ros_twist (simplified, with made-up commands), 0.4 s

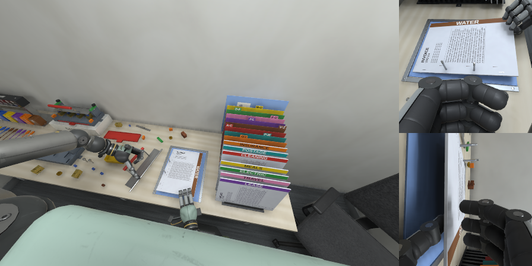R 327 127 62, 90 39 -17, 15 10 98, 15, tips 0 -30 144, 23 3 138, 0 3 137, -23 3 136. L 421 364 154, 14 -76 -64, -99 -7 -13, 55, tips 0 94 133, 23 22 98, 0 22 98, -23 22 98. Base. Head 10 50. Camera 129 17 797, 63 11 -77, 17 -98 0

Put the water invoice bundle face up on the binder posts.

right_twist: {linear: {x: -0.086, y: -0.095, z: 0.048}, angular: {x: -0.22, y: -0.16, z: 0.19}}
right_gripper: {position: 0.013}
right_thumb: {thumb_x: 0.000, thumb_y: 0.002, thumb_z: 0.000}
right_index: {index_x: 0.000, index_y: 0.000, index_z: 0.000}
right_middle: {middle_x: 0.000, middle_y: 0.000, middle_z: 0.000}
right_ring: {ring_x: 0.000, ring_y: 0.000, ring_z: 0.000}
left_twist: {linear: {x: -0.001, y: -0.002, z: 0.002}, angular: {x: 0.00, y: 0.00, z: 0.00}}
left_gripper: {position: 0.055}
left_thumb: {thumb_x: 0.000, thumb_y: 0.000, thumb_z: 0.000}
left_index: {index_x: 0.000, index_y: 0.000, index_z: 0.000}
left_middle: {middle_x: 0.000, middle_y: 0.000, middle_z: 0.000}
left_ring: {ring_x: 0.000, ring_y: 0.000, ring_z: 0.000}
cmd_vel: {linear: {x: 0.000, y: 0.000}, angular: {z: 0.000}}
head: {pan: 0.00, tilt: 0.00}
